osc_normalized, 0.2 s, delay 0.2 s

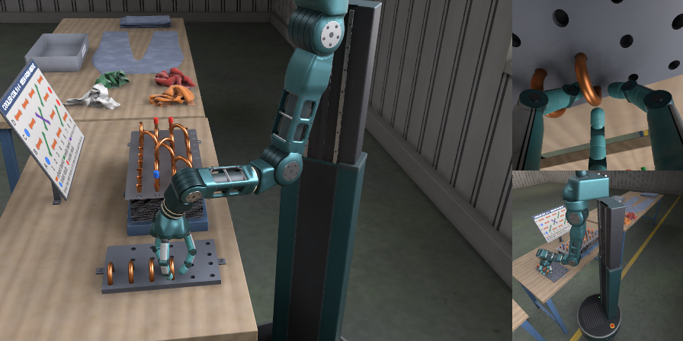R 396 -225 39, 20 13 -97, 27 94 18, 31, tips 0 -24 153, 20 12 153, -21 12 153. Base. Camera 1291 360 869, -82 -34 -46, -40 92 3

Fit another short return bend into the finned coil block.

[0.003, -0.002, 0.000, 0.000, 0.000, 0.000, 0.65, 0.000, 0.022, 0.000, -0.020, -0.013, 0.000, 0.018, -0.013, 0.000, 0.000, 0.000, 0.000]
